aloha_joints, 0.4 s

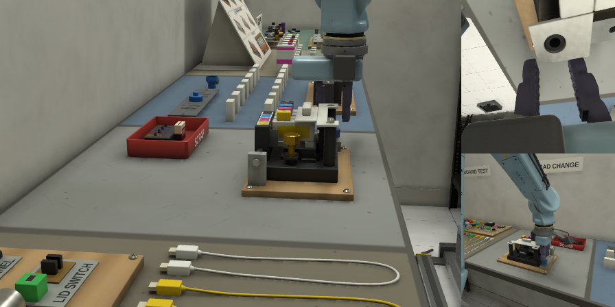R joints 9 4 -4 131 -13 53 -117, 377 -72 919, 0 0 -100, 100 -1 0, 27. Torso joints 400. Base. Camera 406 961 1141, 13 -95 -27, -99 -14 -1
[0.157, 0.077, -0.070, 2.280, -0.232, 0.919, -2.042, 0.37, 0.400, 0.000, 0.000, 0.000]

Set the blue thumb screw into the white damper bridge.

[0.157, 0.113, -0.068, 2.310, -0.205, 0.838, -2.019, 0.37, 0.400, 0.000, 0.000, 0.000]
